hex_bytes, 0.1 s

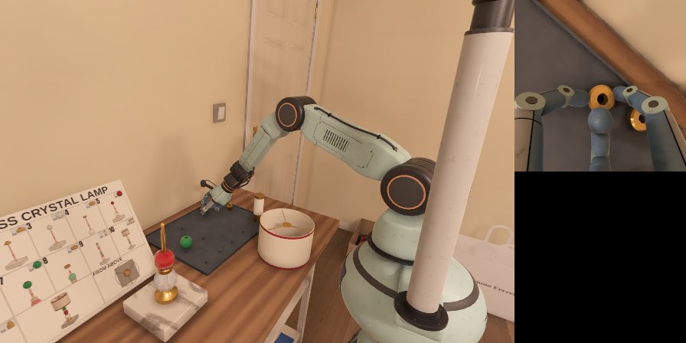R -179 592 1055, -58 80 14, 31 6 95, 30, tips 0 -23 136, 20 14 150, 18 -10 95. Base. Camera 612, 2 35 93, 100 -7 0

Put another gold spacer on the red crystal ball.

8617C97628087FE7F4E52800800800800800800800800800800800800
